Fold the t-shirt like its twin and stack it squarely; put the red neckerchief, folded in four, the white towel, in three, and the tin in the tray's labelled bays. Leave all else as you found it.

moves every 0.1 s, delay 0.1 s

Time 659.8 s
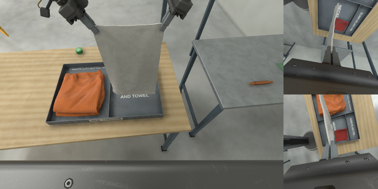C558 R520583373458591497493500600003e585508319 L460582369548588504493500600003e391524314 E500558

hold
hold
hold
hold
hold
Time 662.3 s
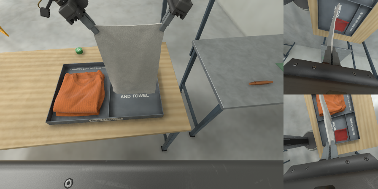C558 R520583373458591497493500600003e585508319 L460582369548588504493500600003e391524314 E500558

hold
hold
hold
hold
hold
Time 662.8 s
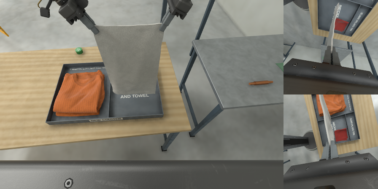C558 R520583373458591497493500600003e585508319 L460582369548588504493500600003e391524314 E500558

hold
hold
R500502500 L500501500
R500504501 L500503501
R500506502 L500506503
R500508503 L500508503500500499500
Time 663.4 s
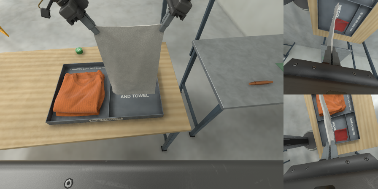C558 R520584374458591497493500600003e585509320 L460584369548588504493500600003e391524315 E500558

R500510502499499499500 L500510502
R500511500 L500511500
R500510496 L500510495
R500508491 L501508491
R501505488 L501505488500499500500
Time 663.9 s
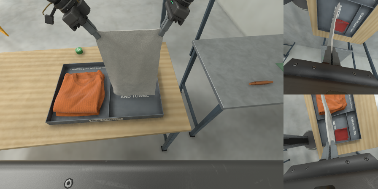C558 R520589372459591496492501600003e585511320 L460589368549587504493500600003e389528314 E500558

R502504486 L502504486
R501503486 L501503486
R501503486 L501504487
R501504487 L500504487
R501505487 L500505487
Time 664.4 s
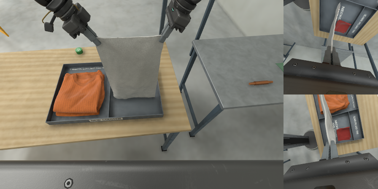C558 R520592365459591496493500600003e591511319 L460591361549587504492500600003e384531312 E500558

R501505487e508498497 L501505487
R501506487e508498497 L501506488499500500500
R500505489 L501505489
R501505491 L501505491
R501504494 L500504493
